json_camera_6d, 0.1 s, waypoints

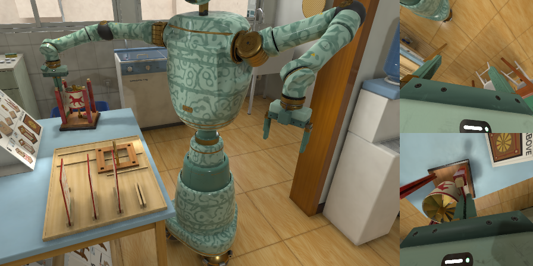R -740 -233 1441, -2 87 49, -98 7 -16, 3. L 260 26 848, -3 88 48, 77 33 -54, 110. Base. Camera 717, 2 -88 -48
{"right": {"position": [-0.740, -0.233, 1.441], "rotation": [0.172, 0.482, -0.859, -0.985, 0.068, -0.159], "gripper": 0.003}, "left": {"position": [0.260, 0.026, 0.848], "rotation": [0.633, -0.357, 0.687, 0.774, 0.326, -0.543], "gripper": 0.110}, "base": [0.000, 0.000, 0.000]}

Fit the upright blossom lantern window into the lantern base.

{"right": {"position": [-0.740, -0.228, 1.445], "rotation": [0.172, 0.486, -0.857, -0.985, 0.066, -0.160], "gripper": 0.000}, "left": {"position": [0.261, 0.027, 0.849], "rotation": [0.632, -0.354, 0.689, 0.774, 0.326, -0.543], "gripper": 0.110}, "base": [0.000, -0.001, 0.001]}
